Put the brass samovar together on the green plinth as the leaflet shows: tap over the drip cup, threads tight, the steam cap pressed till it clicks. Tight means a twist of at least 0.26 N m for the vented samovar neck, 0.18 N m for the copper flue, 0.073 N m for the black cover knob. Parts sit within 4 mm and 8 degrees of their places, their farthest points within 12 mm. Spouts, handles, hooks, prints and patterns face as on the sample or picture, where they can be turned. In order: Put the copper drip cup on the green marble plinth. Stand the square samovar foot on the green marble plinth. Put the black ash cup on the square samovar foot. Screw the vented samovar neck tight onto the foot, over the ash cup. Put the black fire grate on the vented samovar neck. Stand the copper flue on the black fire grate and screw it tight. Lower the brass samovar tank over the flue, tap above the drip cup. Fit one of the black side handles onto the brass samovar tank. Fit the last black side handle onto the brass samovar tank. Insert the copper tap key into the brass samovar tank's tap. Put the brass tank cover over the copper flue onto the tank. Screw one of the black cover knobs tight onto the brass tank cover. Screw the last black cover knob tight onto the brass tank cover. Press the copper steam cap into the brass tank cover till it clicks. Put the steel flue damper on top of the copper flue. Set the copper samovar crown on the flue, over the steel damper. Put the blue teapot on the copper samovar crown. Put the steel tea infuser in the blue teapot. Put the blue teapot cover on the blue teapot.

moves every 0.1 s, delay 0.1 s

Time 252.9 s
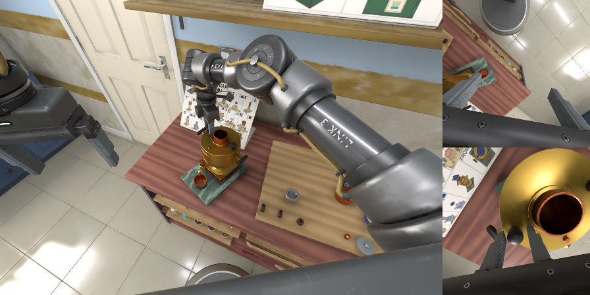C549 R486627383501600500545499411035e522540332 L439561293500600500401500485110e379487270

R501500500499441500500e500498500
R500500500500440500500e501500501
R500499500500440501500e502500501
R500500499500440500500e500502500
R500500500499440500500e499501501
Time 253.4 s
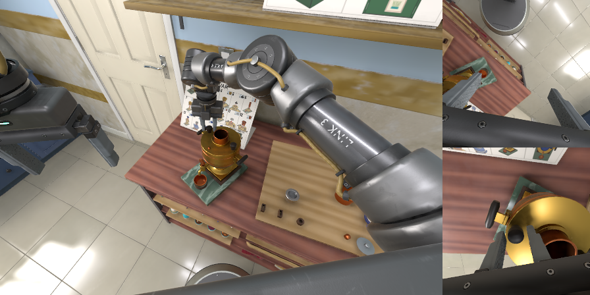C549 R486627383500600500600500498035e522540332 L439561293500600500401500485110e379487270

R500500500499440500500e499499500
R500500500500443500500e501498500
R500499500500456500500
R501500500500471500500
R501500500500486500500e500501500
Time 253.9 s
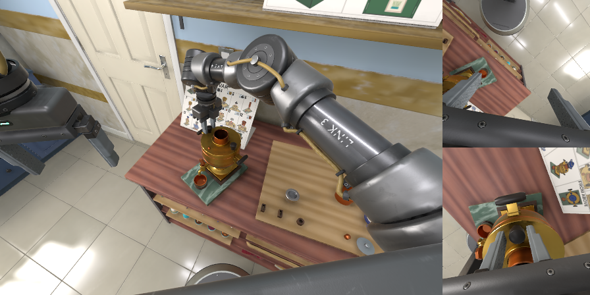C549 R486627383501600500562500578035e522540332 L439561293500600500401500485110e379487270

hold
hold
R500500500500500500478
hold
hold
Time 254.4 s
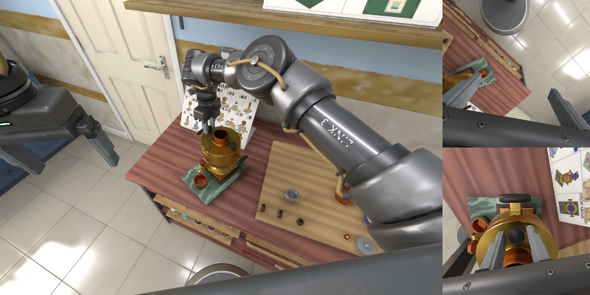C549 R486627383501600500552500586035e522540332 L439562293500600500401500485110e379487270

hold
R500499500
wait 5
R500498500
hold
hold
hold
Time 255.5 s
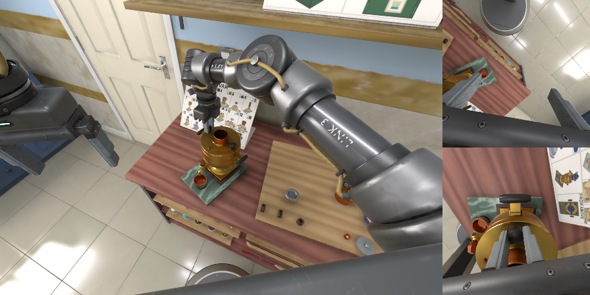C549 R486627383501600500552500586023e522540332 L439561293500600500401500485110e379487270

R500499499500521500500
R500499499500542500500
R500499500500557500500
R501500500500558500500
R501500499500558500500e497508499
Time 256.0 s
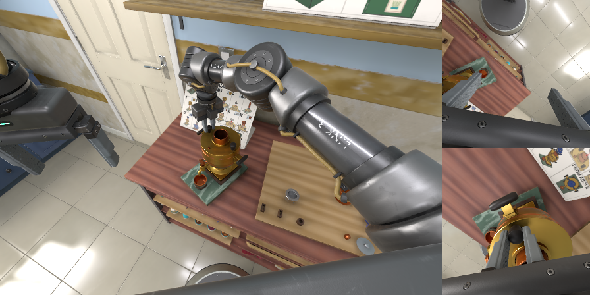C549 R486627383500600500588500547023e521543332 L439561293500600500401500485110e379487270

R501500499500557500500e502500501
R500499500500558500500e501498502
R501499500500558500500e501499500
R501499500500558500500e500501500
R501499499500558499500e499499500
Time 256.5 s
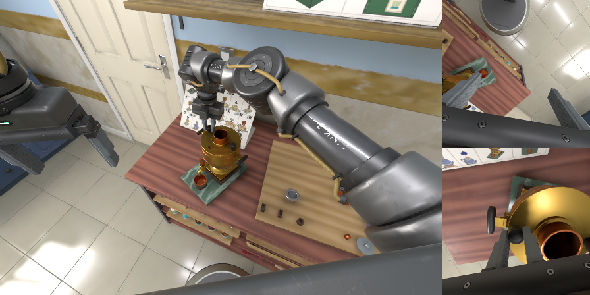C549 R486627383500600500590500456023e521545331 L439561293500600500401500485110e379487270

R500499499500558499500e498500501
R500499499500558499500e499498500
R500499498500558500500e502499500
R501499499500558500500e502499500
R501499498499558500500e500500500
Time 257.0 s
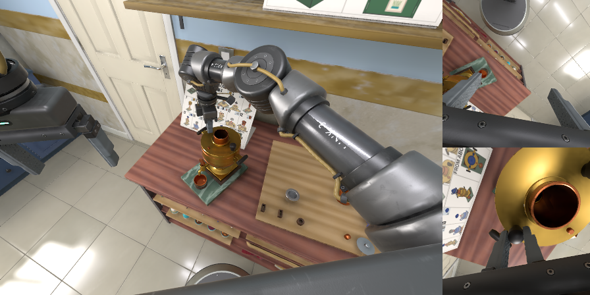C549 R486627383499600500516500401023e521545332 L439561293500600500401500485110e379487270

R501499498499556499500e497499499
R500499498499545499500
R501499498500534499500e497503499
R501499498500526500500e500502500
R501498499500523500500e501499499
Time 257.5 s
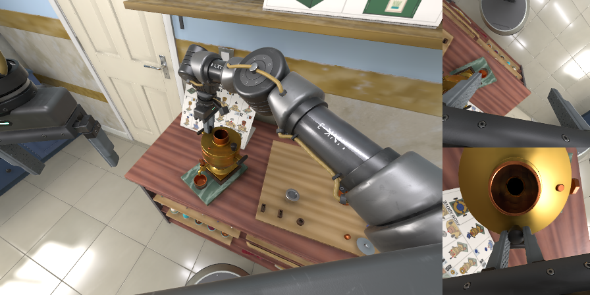C549 R486627383500600500444500417023e521546331 L439561293500600500401500485110e379487270

R501499499499517500500e500497500
R501499498499511499500
R500499498500506499500
R500499498500503500500
R501499498500502500500
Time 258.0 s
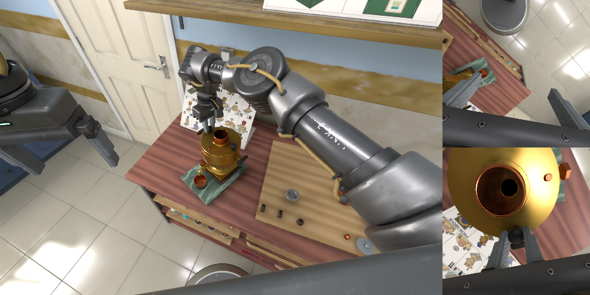C549 R486627383500600500427500431023e521545331 L439562293500600500401500485110e379487270

R501499498500503500500
hold
R501499498499503500500
R500499499500500500500
hold
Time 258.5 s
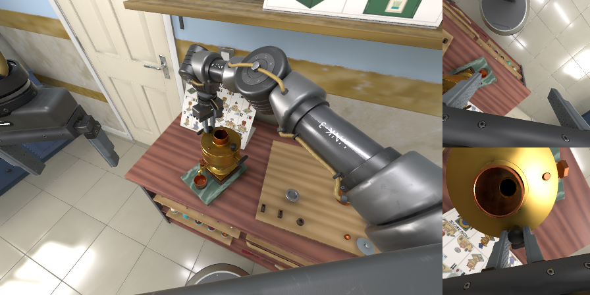C549 R486627383499600500425499434023e522545331 L439562293500600500401500485110e379487270

hold
hold
hold
R500499499500500500513
hold
hold
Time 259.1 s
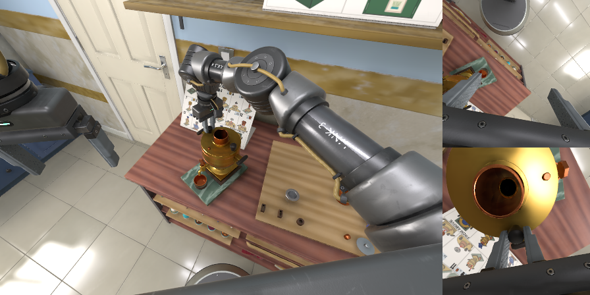C549 R486627383499600500425500433031e521545332 L439562293500600500401500485110e379487270

hold
R501495500500499500500
R502483500500498500500
R510471498500497500500
R525465494500495500500
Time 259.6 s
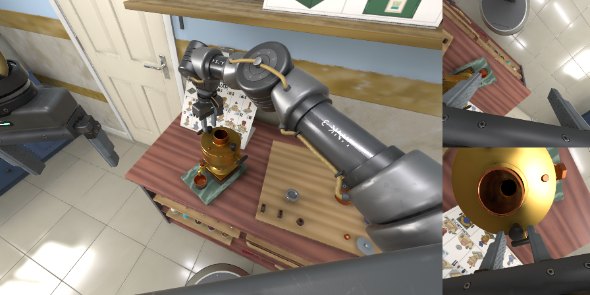C549 R486623383499600500427500432036e522543332 L439562293500600500401500485110e379487270

R542467490500493500497e564456515
R553475484500492500500e576460513
R559486478499492500500e579470508
R559495474499492500500
R558502472499492500500
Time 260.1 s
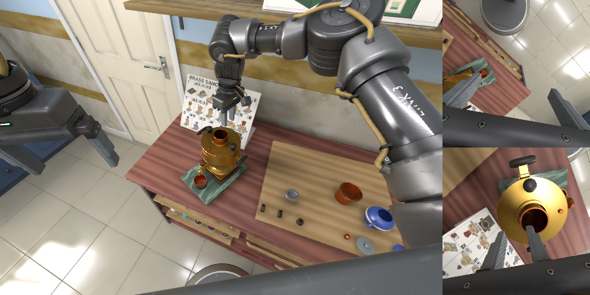C549 R507611377500600501435500424033e550526338 L439562293500600500401500485110e379487270

R556507469499493500500
R555511467499493500500
R555514466499493500500e561502490
R553516466499493500500e557503487
R552518465500493500500
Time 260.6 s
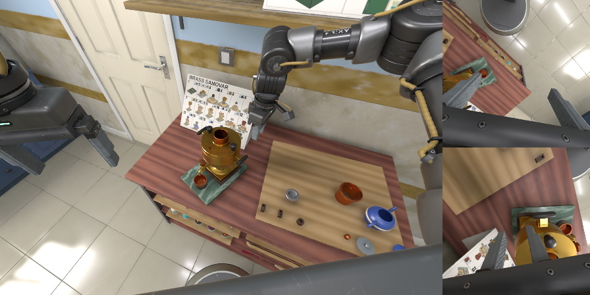C549 R534615362499600500444500417033e583525336 L439562293500600500401500485110e379487270

R549520464500493500500
R549522464499493499500
R548524464499493499500
R547525464499493500500
R546526463500493500500e544517475
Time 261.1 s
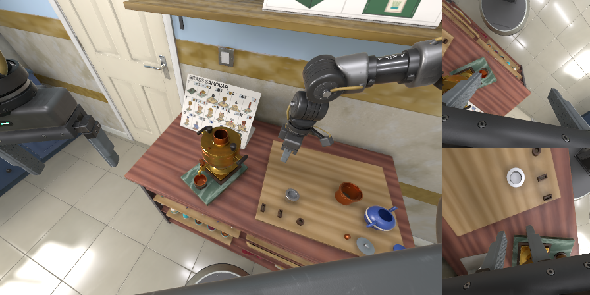C549 R558625346500600500455500411033e608530329 L439561293500600500401500485110e379487270

R545527463500494500500e542517473
R544528463500494500500
R543529463499493500500
R542531462499493500500e542531462
R542531463500493499500e538532460
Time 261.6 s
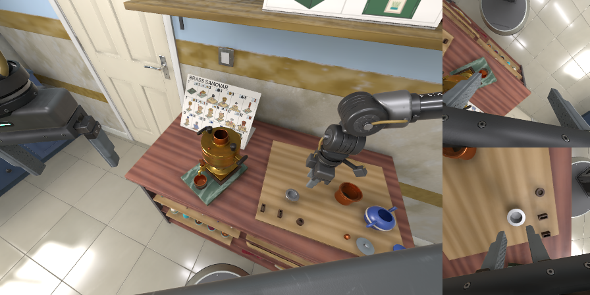C549 R579639328499600500465500406033e629540315 L439562293500600500401500485110e379487270

R543533463500494499500e538532455
R541533464500494500500e535528450
R541534464500494500500e532524447
R541535464500493500500e527521446
R540534465500493499500
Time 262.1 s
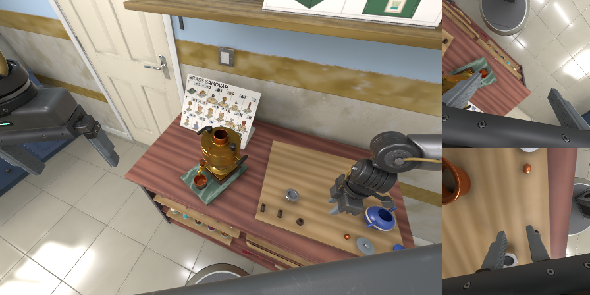C549 R597653313499600500474500404033e647554293 L439562293500600500401500485110e379487270

R538534466500494499500
R534531469500494500500
R527526476500495500500
R520519484501496500500
R512511491
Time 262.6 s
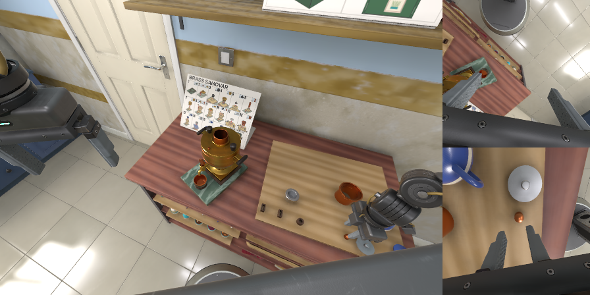C549 R616670298500600500484500401033e655558274 L439561293500600500401500485110e379487270

R506505495
R502502498
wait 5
R499500500
hold
hold
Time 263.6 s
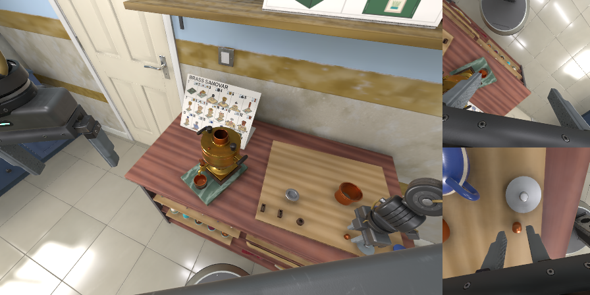C549 R618672296500600500485500401033e655558271 L439561293500600500401500485110e379487270

hold
R499509500
R498517500
R498520500
R499516500
R500510500e498507503
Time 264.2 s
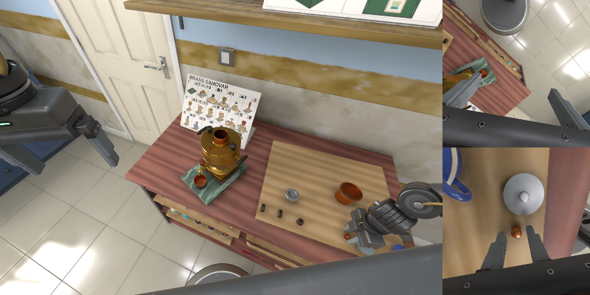C549 R617678296500600500485500401033e654561275 L439561293500600500401500485110e379487270

hold
hold
R500499500500500500475
hold
hold
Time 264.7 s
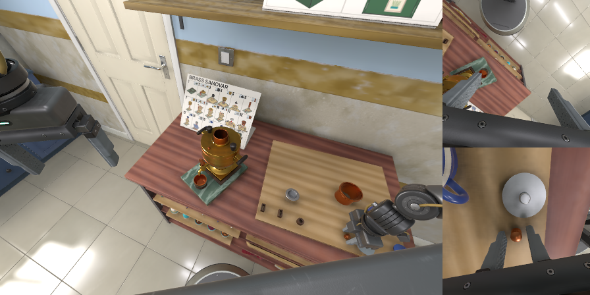C549 R618679296500600500485500401032e654562276 L439561293500600500401500485110e379487270

hold
hold
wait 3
R498490502
R494478505500499500500
R486465512500498500500
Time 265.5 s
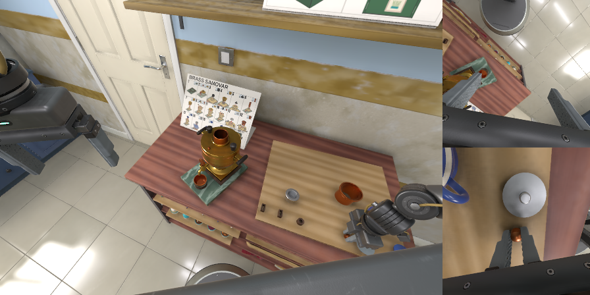C549 R617679296500600500485500401016e654562276 L439561293500600500401500485110e379487270

R478457518499497500500
R470454524499497500500
R466454526499497500500
R463456526500497500500
R460457525500497500500
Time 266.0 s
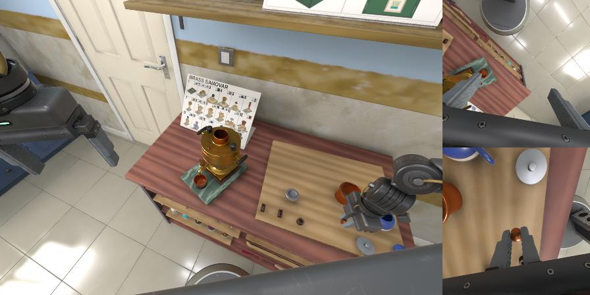C549 R607659304500600500489500401016e653558280 L439561293500600500401500485110e379487270

R457458524500497500500e477487550
R455460524500497500500e471477556
R453462524500497500500e463466559 Le500499500
R452465524499497500500e457460556
R450467523499497500500e452460552
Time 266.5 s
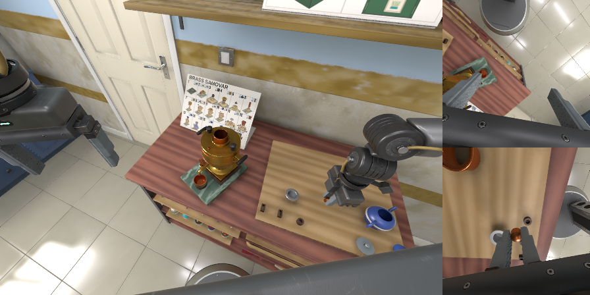C549 R589642314499600500494500400016e641550302 L439561293500600500401500485110e379487270

R449468522
R447470521500498500500e447465541
R446473521500497500500e447463535
R445475521500497500500e446466530
R444477521500497501500
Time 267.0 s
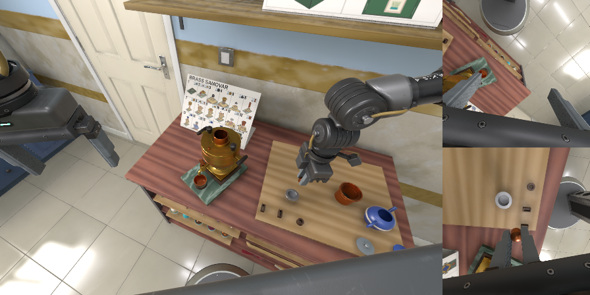C549 R562625325500600500499500400016e617532324 L439562293500600500401500485110e379487270

R443480521
R443483521500498500500
R443486521500498500500
R441488521500497500500e443489514
R441492522
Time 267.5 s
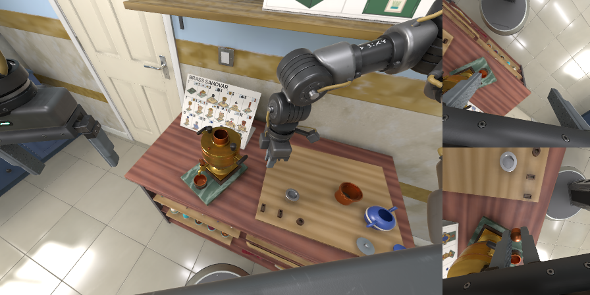C549 R535616335500600499502499400016e590523334 L439561293500600500401500485110e379487270

R441495523501498501500
R442500524501498501500
R443504526501497501500
R445510529
R449515531501498500500e443514500
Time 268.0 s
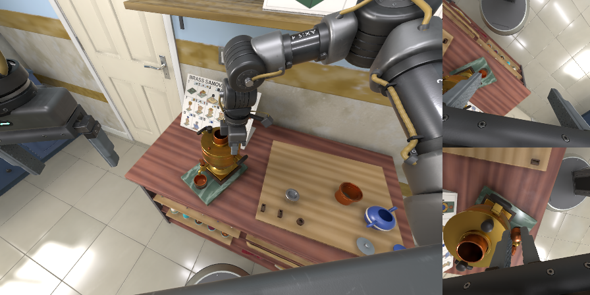C549 R507614346500600499506499400016e563523338 L439561293500600500401500485110e379487270

R458520530501498500500e449516498
R469521528501498500500e459516497
R482518521
R492512514
R499506507
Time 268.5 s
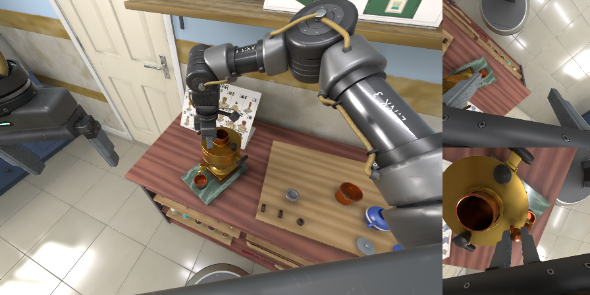C549 R489622358500600499509499400016e541530337 L439562293500600500401500485110e380487270

hold
R501500501
hold
hold
R500501499
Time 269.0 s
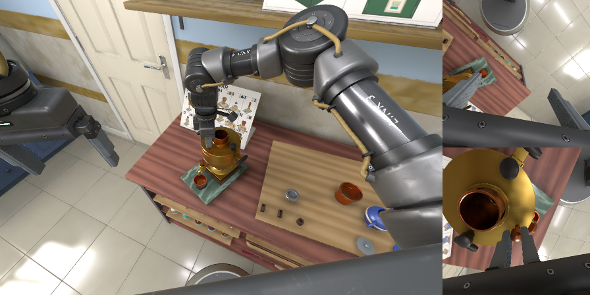C549 R487624361500600500509500400016e539532337 L439562293500600500401500485110e379487270

R500503499
R500505498
R500506499
R500506499
R501505500
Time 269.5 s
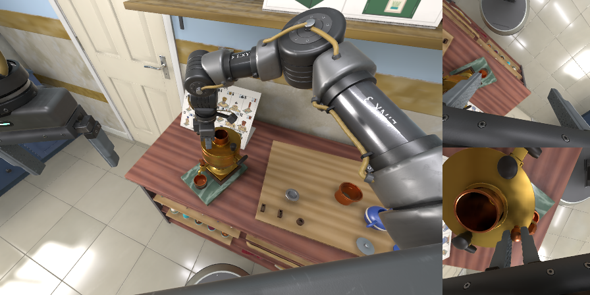C549 R487625360500600500509500400016e539533337 L439562293500600500401500485110e379487270

R501505499
R501505500
R500505500
R500505500
R500505500
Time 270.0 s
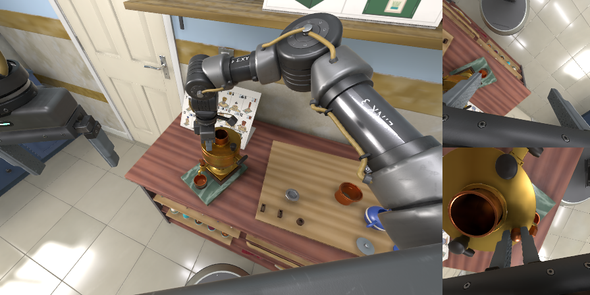C549 R487628360500600500509500400016e539534337 L439562293500600500401500485110e379487270

R500505500
R501506501
R502509501
R502511501
R503513501
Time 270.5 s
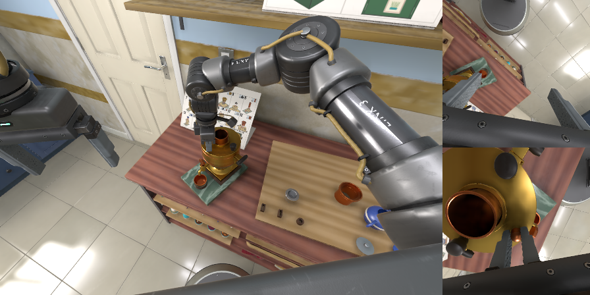C549 R487629361500600500509500400016e539536338 L439562293500600500401500485110e379487271

R504515502
R504517502
R500501502500500500500
hold
R500502502499500500500
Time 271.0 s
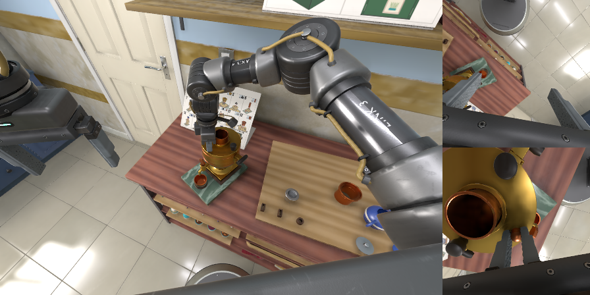C549 R487629361499600501509501400016e540536339 L439562293500600500401500485110e379487271

hold
hold
hold
hold
R501506500
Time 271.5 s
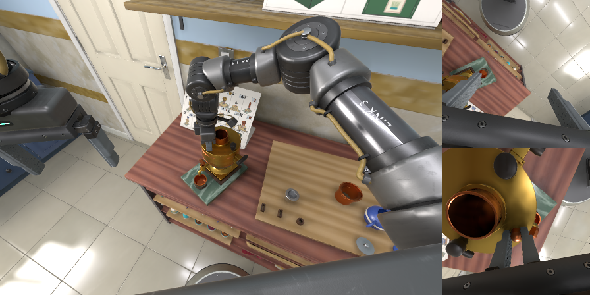C549 R487629361500600500509500400016e539536338 L439561293500600500401500485110e379487270

R502509500
R501509501500502500500
R501509502499504500500
hold
hold
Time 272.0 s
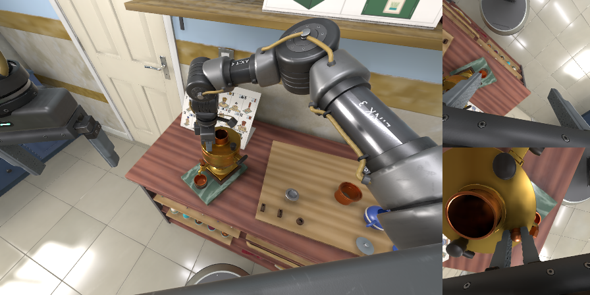C549 R487629361500600500508501400016e539536339 L439562293500600500401500485110e379487271

R500508501
R500506501500499499500
R500504500
R500502500
hold
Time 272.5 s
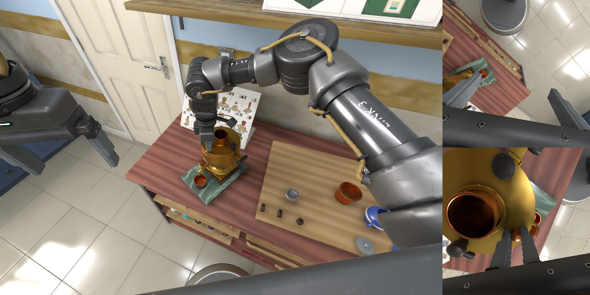C549 R487629361500600500507500400016e539536338 L439561293500600500401500485110e379487270

hold
hold
R500501500
R500500500
R500499500500499500500
R501499500500498500500
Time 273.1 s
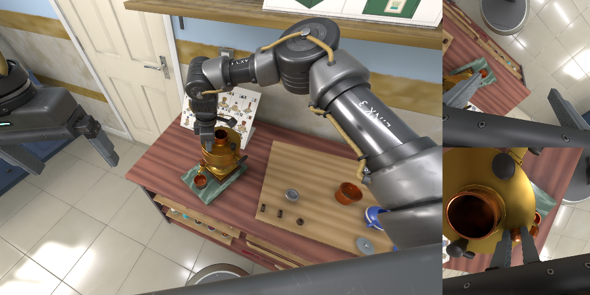C549 R487629360500600500507500400016e539536338 L439561293500600500401500485110e379487270

R501499500500498500500
hold
hold
R500499499500500500514
hold
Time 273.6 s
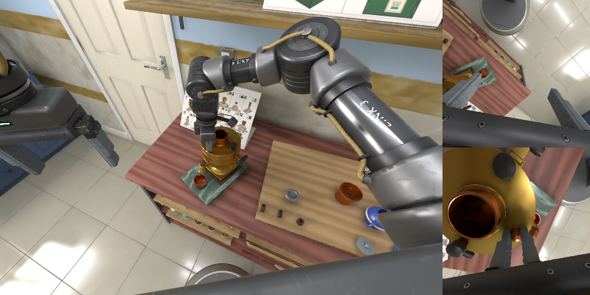C549 R487629360500600500509500400016e540536338 L439561293500600500401500485110e379487270

hold
hold
R501499500
R500492500500501500500
R500485500500504500500
R498482497500510500500
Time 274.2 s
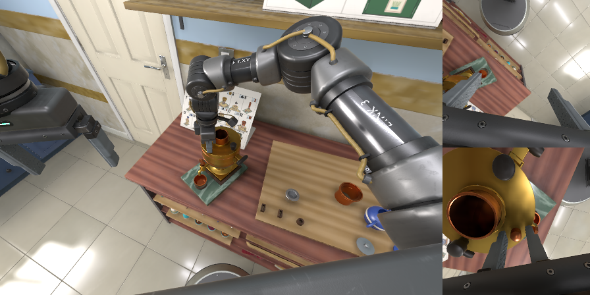C549 R487628360500600500509500400030e540535338 L439562293500600500401500485110e379487270

R496485494500516500500
R492489491500520500500
R490493490500521500488
R489499488500522500500e491500498
R489505488500521499485e490499497
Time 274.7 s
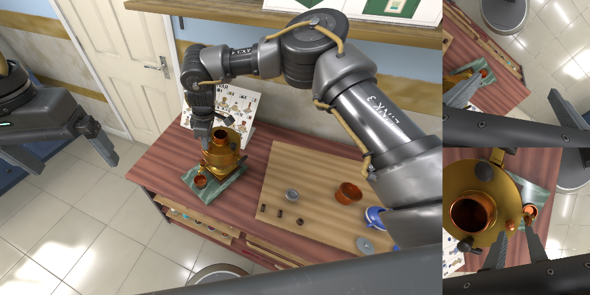C549 R485621358499600500483500401030e539533337 L439561293500600500401500485110e379487270

R490510489500521500500e488501497
R492514491500521500500e491508499
R495517494499521500500e495514501
R497518496500521500500e496518502
R499518498500519500500
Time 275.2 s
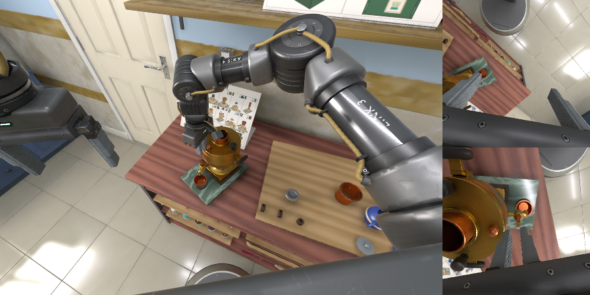C549 R481626353500600500450500413015e535535336 L439562293500600500401500485110e379487270

R499516498500517500500
R500510499500511500500
hold
R500500500
hold
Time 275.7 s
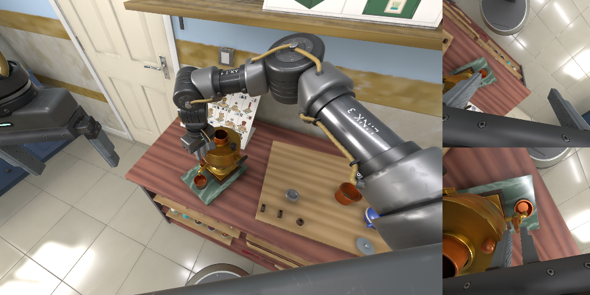C549 R480633352500600500432500427015e535541337 L439562293500600500401500485110e379487270

hold
R500507500500499500500
R499514500500498500500
R499520500
R499519500500499501500
R500517500
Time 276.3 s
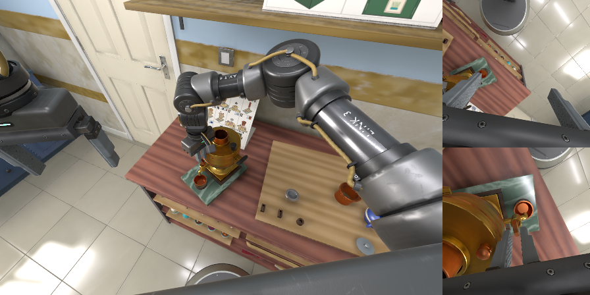C549 R480637352500600500433500426015e534544337 L439562293500600500401500485110e379487270

R501513500
hold
R500503500
hold
R500500500500500500485
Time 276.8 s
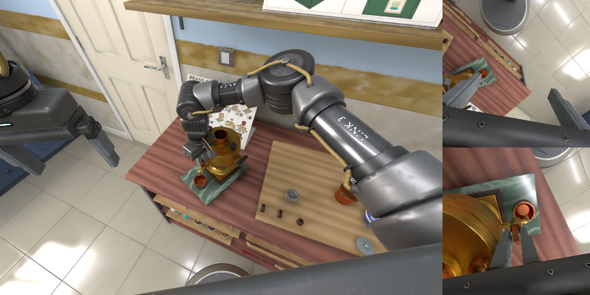C549 R480642352500600500433499426015e534548337 L439562293500600500401500485110e379487270

hold
hold
hold
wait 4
R499500501500501500500
R498500502500503500500
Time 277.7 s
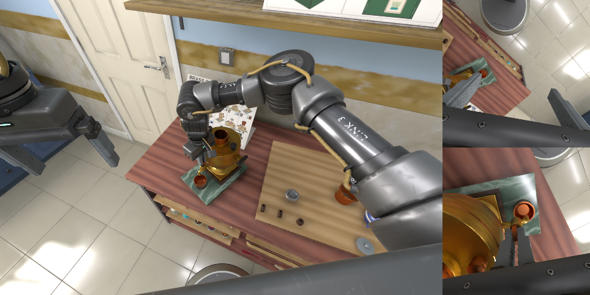C549 R480642352500600500433499426007e534548337 L439562293500600500401500485110e379487270

hold
hold
hold
R500500500500500500513
hold
R500499500
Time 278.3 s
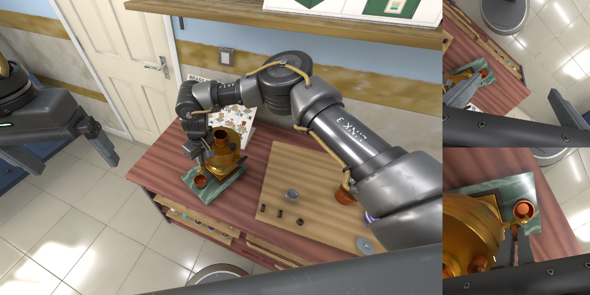C549 R479642353500600500431499428007e533549337 L439562293500600500401500485110e379487270

hold
R500497500
R500487500
R501474499500499500500
R507460494500496500500
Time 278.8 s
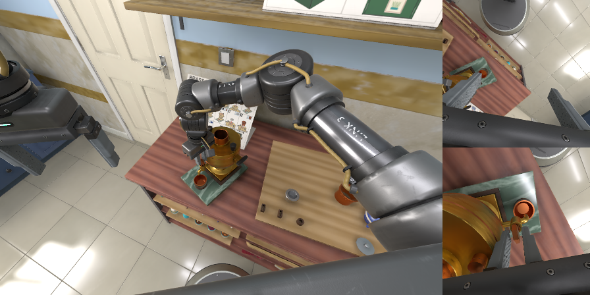C549 R479641353500600500431499428020e533548337 L439562293500600500401500485110e379487270

R516453488500492500510e521457501
R529456481500490500500
R542466476500489500500
R551479475500489500500
R556487477500489500500e554478501
